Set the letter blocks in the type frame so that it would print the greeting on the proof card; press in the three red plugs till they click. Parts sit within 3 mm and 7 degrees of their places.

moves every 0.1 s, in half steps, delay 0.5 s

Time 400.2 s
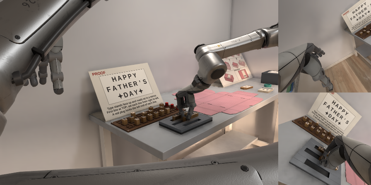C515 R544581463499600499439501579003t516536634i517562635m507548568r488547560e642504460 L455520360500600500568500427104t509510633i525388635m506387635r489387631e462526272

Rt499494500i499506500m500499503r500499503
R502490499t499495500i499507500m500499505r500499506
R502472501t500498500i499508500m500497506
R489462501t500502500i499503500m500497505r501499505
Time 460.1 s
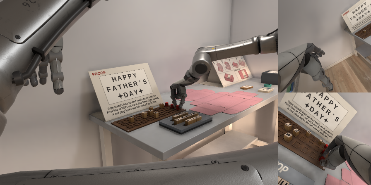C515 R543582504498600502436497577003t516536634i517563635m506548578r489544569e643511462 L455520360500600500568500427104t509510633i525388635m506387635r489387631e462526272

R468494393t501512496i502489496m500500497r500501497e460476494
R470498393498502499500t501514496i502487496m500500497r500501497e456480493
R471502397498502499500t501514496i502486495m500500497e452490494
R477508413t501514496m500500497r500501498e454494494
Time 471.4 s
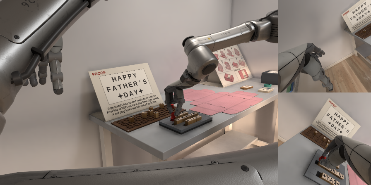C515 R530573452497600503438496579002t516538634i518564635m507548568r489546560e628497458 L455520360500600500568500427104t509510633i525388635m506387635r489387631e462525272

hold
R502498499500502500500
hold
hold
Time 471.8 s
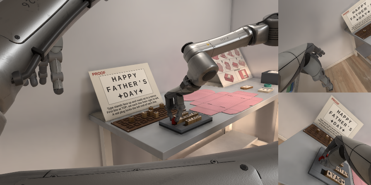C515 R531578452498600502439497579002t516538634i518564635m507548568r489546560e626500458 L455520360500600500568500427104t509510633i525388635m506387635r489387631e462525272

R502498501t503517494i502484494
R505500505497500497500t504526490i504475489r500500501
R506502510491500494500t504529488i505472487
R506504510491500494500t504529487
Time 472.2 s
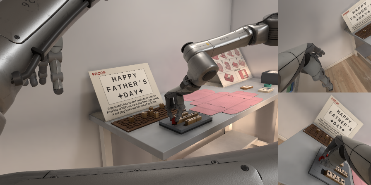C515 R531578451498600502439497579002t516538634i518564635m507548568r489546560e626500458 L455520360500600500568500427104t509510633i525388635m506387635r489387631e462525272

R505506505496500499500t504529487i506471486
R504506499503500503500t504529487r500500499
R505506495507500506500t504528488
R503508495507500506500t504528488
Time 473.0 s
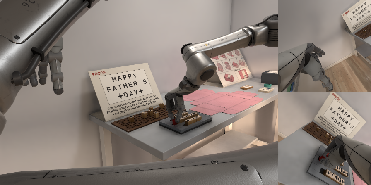C515 R531580453500600500439500579001t517539634i517564635m507548568r489546560e627501458 L455520360500600500568500427104t509510633i525388635m506387635r489387631e462525272

Rt504528488e492506500
Rt502518493i503480492
R502506501t501504499i501495499
R502502501t500499500i500501500
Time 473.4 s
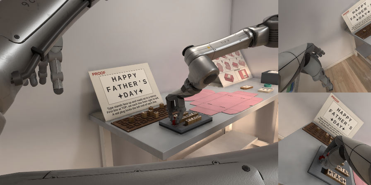C515 R532581453497600503439496579001t517539634i517564635m507548568r489546560e627501459 L455520359500600500568500427104t509510633i525388635m506387635r489387631e462525272

R502500501t500499500
Rt500499500
Rt500499500i500500499
Rt500496500i500503500
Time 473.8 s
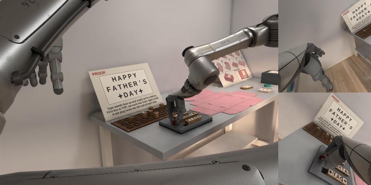C515 R532581453497600503439496579001t517539633i517564635m507548568r489546560e626501459 L455520360500600500568500427104t509510633i525388635m506387635r489387631e462525272

Rt499492500i500506500m500499504r500498504
Rt498490500i499506500r500499506
R502498501t498490501i499503500m500499508r500499507
R502494501t499492501m499500506r500499506
Rt500502501i500497500m499500508r500498506
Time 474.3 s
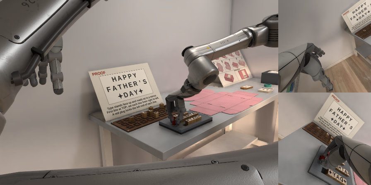C515 R532581453498600502439497579004t516537634i517566635m507548568r489546560e626501458 L455520360500600500568500427104t509510633i525388635m506387635r489387631e462525272

Ri501496500r500499504
Rt501506500i500495500
Rt501505500i500496500
Rt501504500i500496500
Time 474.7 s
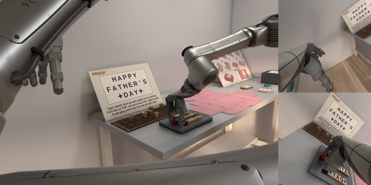C515 R532581453498600502439497579015t515529634i516573635m507547574r489545566e626501458 L455520360500600500568500427104t509510633i525388635m506387635r489387631e462525272

R502498499t501504500i501495500
Rt501504500
Rt501504500i500497500
Rt500502500i499500500
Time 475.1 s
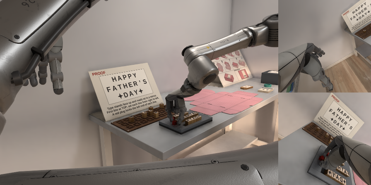C515 R532581453498600502439497579010t515532634i517569635m506547580r489543571e626501458 L455520360500600500568500427104t509510633i525388635m506387635r489387631e462525272

Rt500508497i501490496m500500499r500500499
Rt502518493i504480492m500500496r500500497
Rt502526489i505472488
R502500499t503526489r500500497
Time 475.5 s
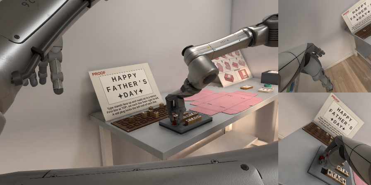C515 R532581453498600503439497579003t516536634i517565636m506547580r489544571e626501458 L455520360500600500568500427104t509510633i525388635m506387635r489387631e462525272

R502504499t503528488i505471486m500500497r500500497
R504508499t503528488m500500497r500500497
R506512500t503527488i505471486m500500497r500500497
R506512500t503527488m500500497r500501497
R504512499t503527488m500500497r500501497
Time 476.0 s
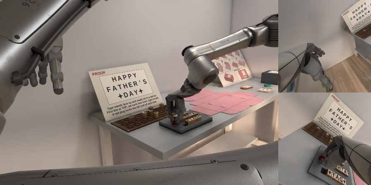C515 R532581453498600503439497579001t517538634i518563635m506547577r489544569e626501458 L455520360500600500568500427104t509510633i525388635m506387635r489387631e462525272

R502508499t501514495i503485494m500500499r500500499
R501500498t500500501i500499500m500500502r500499502
R501498498t500499500i499500500
R501498498i499500500
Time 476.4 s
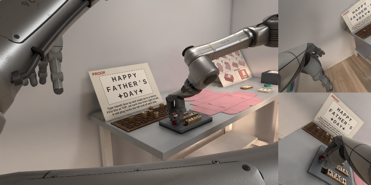C515 R532581453497600503439496579000t517539633i517563635m507547574r489544565e626501459 L455520359500600500568500427104t509510633i525388635m506387635r489387631e462525272

R502498499t500500499i500500499
Rt500500499i500500499
Rt499496500i499504500
Rt499493500i500507500m500500502r500500503
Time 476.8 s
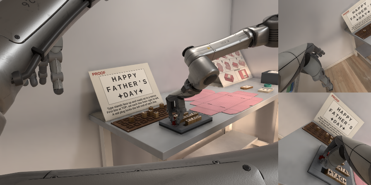C515 R532581453498600503439496579001t517538634i517564635m507547573r489544564e626501459 L455520360500600500568500427104t509510633i525388635m506387635r489387631e462526272

R502482499t499494501r500500504
R502466501t500499501i500501500m500500502r500500505
R504462517m500500502
R506470539500498500500m500500502
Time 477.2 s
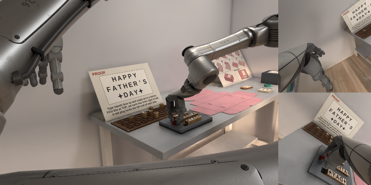C515 R532581453498600502439497579004t516536633i517566635m507548574r489543565e626501458 L455520360500600500568500427104t509510633i525388635m506387635r489387631e462525272

R509480568m500500502r500500501
R511490592500498500500m500500502
R514498605500498500500m500500502
R514500605
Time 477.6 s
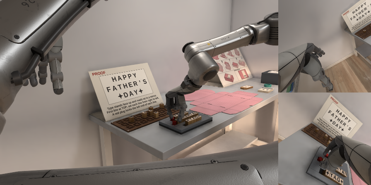C515 R532577453498600503439497579012t515531634i517571635m507548576r489543570e627499458 L455520360500600500568500427104t509510633i525388635m506387635r489387631e462525272

R514498605
R514498605501498502500
R514504607
R514514605502498501500
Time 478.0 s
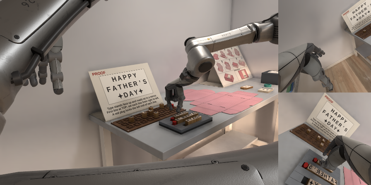C515 R533574469498600502438497578010t516532634i517570635m507547579r489543571e633499459 L455520360500600500568500427104t509510633i525388635m506387635r489387631e462525272

R510516587
R508516566501498502500
R506512539
R505506520
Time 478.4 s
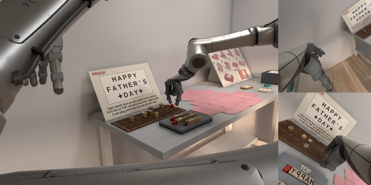C515 R536574491498600502437497578010t516532634i517570635m507547580r489543571e637503460 L455520360500600500568500427104t509510633i525388635m506387635r489387631e462525272

R502502507
hold
R501498498
hold
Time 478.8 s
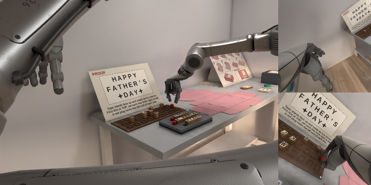C515 R538577509498600502436497577010t516532634i517570635m507547580r489543571e637510462 L455520360500600500568500427104t509510633i525388635m506387635r489387631e462525272

hold
R498504499
R494510500
R496516499
R499518498t501502500i500499500
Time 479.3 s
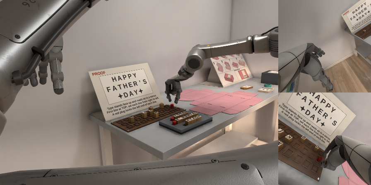C515 R538578511498600503436497577010t516532634i517570635m507547580r489543571e636511462 L455520360500600500568500427104t509510633i525388635m506387635r489387631e462525272

R502514499t501505500i500496500
R502508499500500500500t501505500
Rt501505500i500496500
Rt501505500i501495500
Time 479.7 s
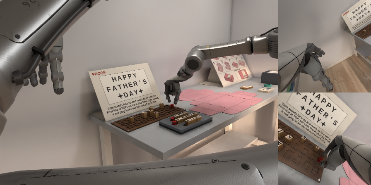C515 R537580511498600503436497577010t516532634i517570635m507547580r489543571e636512462 L455520360500600500568500427104t509510633i525388635m506387635r489387631e462525272

Rt500503499i500497499
R502496499t500508497i501492497m500500498r500500498
R502482499t501513495i502487495m500500496r500500497
R502466499t501514495r500500497e495480497
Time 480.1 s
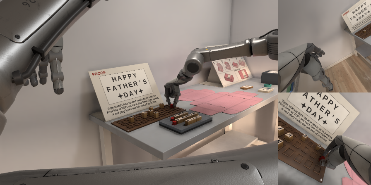C515 R537582511498600502436497577005t516536634i517567635m507547580r489543571e635514462 L455520360500600500568500427104t509510633i525388635m506387635r489387631e462525272

R503454490t501514496i502487496m500500497r500500497e497476497
R502450476500502500500t501513496m500500497r500500497
R504462445t501513496m500500497r500500497
R507474417t501513496m500500497r500501497
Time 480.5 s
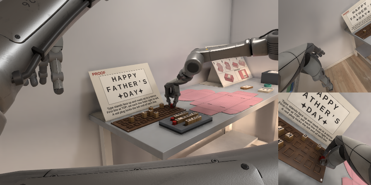C515 R537582511498600502436497577002t516538634i517565635m507548579r489543570e635514462 L455520360500600500568500427104t509510633i525388635m506387635r489387631e462525272

R507486401t501513496m500500497r500501497
R508494397498502499500t501513496m500500497r500501497
R508498397t501513496m500500497r500501497
R510500399499502498500t501513496m500500497
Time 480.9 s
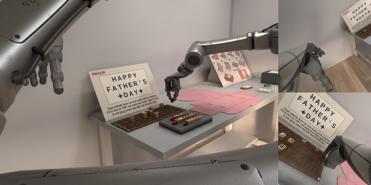C515 R537573508497600503437496577002t517538634i517565635m507548575r489543566e636508461 L455520360500600500568500427104t509510633i525388635m506387635r489387631e462525272

R508498399t501513496m500501497r500501498
R506500396499502498500t501513496r500502499
R506500398t501513496e477480494
R507502401t501513496
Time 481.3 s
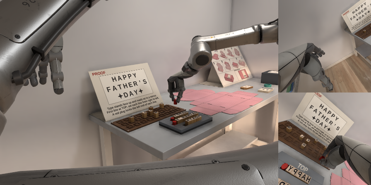C515 R538571487497600503437496578002t517538634i517564635m507548571r489545563e641501460 L455520360500600500568500427104t509510633i525388635m506387635r489387631e462525272

R508508413498502499500t501513496
R507518432t501513496
R504528460t501513496
R503534482t501513496
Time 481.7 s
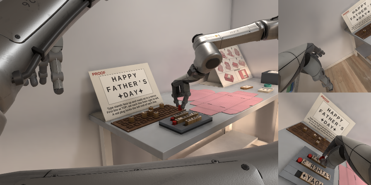C515 R540571466497600503438496579002t517538634i517564635m507549568r489546560e641497459 L455520360500600500568500427104t509510633i525388635m506387635r489387631e462525272

R502526494t501513496
Rt501513496
Rt501513496
Rt501513496
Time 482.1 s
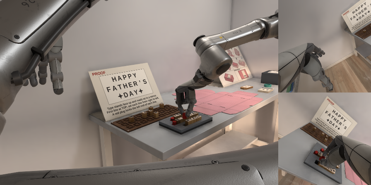C515 R541573450497600503439496579002t517538634i517564635m507549568r489547560e636495458 L455520360500600500568500427104t509510633i525388635m506387635r489387631e462525272

Rt501513496
Rt501513496
Rt501513496
Rt501513496
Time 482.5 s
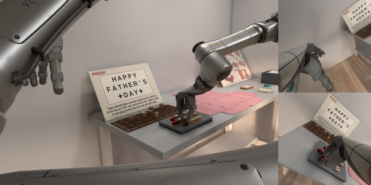C515 R541578449498600502439497579002t517538634i517564635m507549568r489547560e634497459 L455520360500600500568500427104t509510633i525388635m506387635r489387631e462525272

Rt501517494i503484494
R503502503495500495500t503526489i505475489m500500501r500499501
R502504507490500491500t503529487i505472487r500499500
R502506507495500495500t503530487i506471487m500499500
R504506501504500501500t503529487m500500499
R505508497507500506500t502529487
R505508495507500506500t503529487r500501500
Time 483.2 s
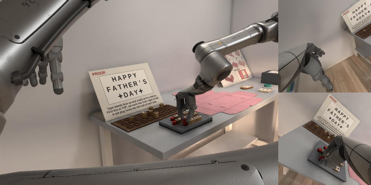C515 R541578449498600502439497579002t517538634i517564635m507549568r489547560e634497459 L455520360500600500568500427104t509510633i525388635m506387635r489387631e462525272

R505510495t503529487
R503512497t503529487
R503516497500500500500t503528487
R505516497t503528487
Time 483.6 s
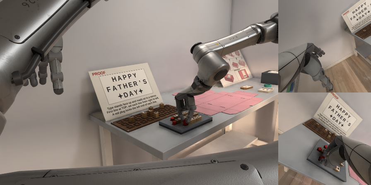C515 R541579450501600500439500579001t517539634i517564635m507549568r489546560e633498459 L455520360500600500568500427104t509510633i525388635m506387635r489387631e462525272

R505516497t503528488
Rt501521492i504477491
R502508499t500507498i501492498
R502502499t500499500i500500499
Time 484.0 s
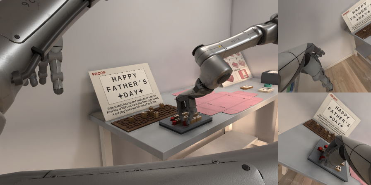C515 R541581449498600503439497579001t517540634i517564635m507549568r489547560e633499459 L455520360500600500568500427104t509510633i525388635m506387635r489387631e462525272

R502500499i500501500
Rt500499500
Rt500499500i500501500
Rt500497500i500502500
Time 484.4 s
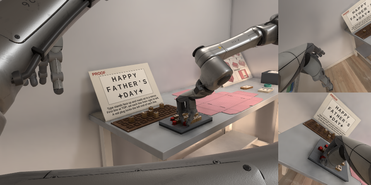C515 R541581449498600503439496579001t517540633i517565635m507549568r489547560e633499459 L455520360500600500568500427104t509510633i525388635m506387635r489387631e462525272

Rt499492500i500506500m500499503r500499503
Rt498490500i499507500m500499505r500497506
R502498501t498491501i499507500m500499509r500497507
R501496502t499496500i499507500m499500505r500498507
R501494504t501504501i500500501m499500508r500499506
